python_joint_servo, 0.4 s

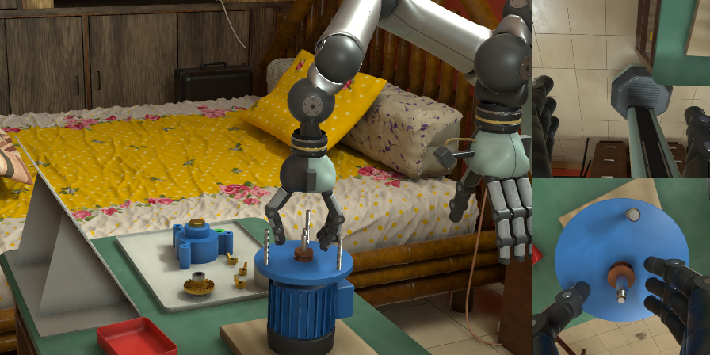R joints 120 15 -122 87 -69 30 -3, 581 -100 226, 0 -1 -100, -95 30 -1, 56, tips 0 -41 145, 23 31 147, 0 32 147, -23 31 147. L joints 147 38 -125 118 -74 39 -108, 449 213 338, 0 0 -100, 0 -100 0, 126, tips 0 76 145, 23 -74 147, 0 -74 147, -23 -74 147. Torso joints 688. Base. Camera 1162 1165 781, -36 -88 -31, -93 37 2
right.servo_j([2.102, 0.264, -2.126, 1.522, -1.204, 0.520, -0.055])
right.gripper.move(0.056)
right.move_thumb(0.000, -0.041, 0.145)
right.move_index(0.023, 0.031, 0.147)
right.move_middle(0.000, 0.032, 0.147)
right.move_ring(-0.023, 0.031, 0.147)
left.servo_j([2.558, 0.668, -2.181, 2.061, -1.293, 0.679, -1.889])
left.gripper.move(0.126)
left.move_thumb(0.000, 0.076, 0.145)
left.move_index(0.023, -0.074, 0.147)
left.move_middle(0.000, -0.074, 0.147)
left.move_ring(-0.023, -0.074, 0.147)
torso.move(0.688)
base.move(0.000, 0.000, 0.000)

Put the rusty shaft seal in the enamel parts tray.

right.servo_j([2.063, 0.269, -2.130, 1.532, -1.180, 0.477, -0.041])
right.gripper.move(0.029)
right.move_thumb(0.000, -0.024, 0.145)
right.move_index(0.023, 0.020, 0.147)
right.move_middle(0.000, 0.021, 0.147)
right.move_ring(-0.023, 0.020, 0.147)
